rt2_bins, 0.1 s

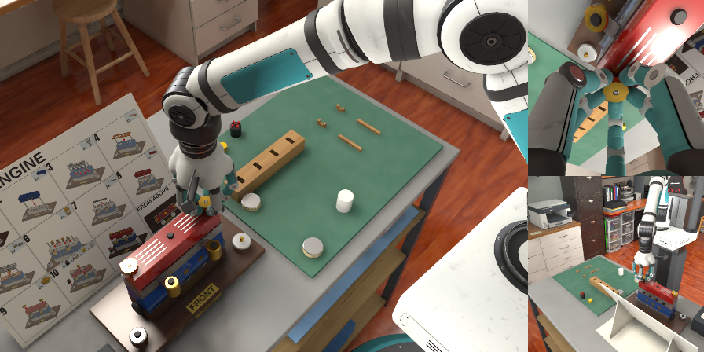R 527 302 187, 0 0 -100, 98 -18 0, 23, tips 0 -19 147, 19 -6 147, 11 16 146, -12 16 147, -18 -6 146. Base. Camera 43 588 951, 47 -41 -78, -65 -76 1

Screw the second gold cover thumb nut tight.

0 128 127 128 128 128 88 242 128 128 128 128 128 128 128 128 128 128 128 128 128 127 128 128 128 128
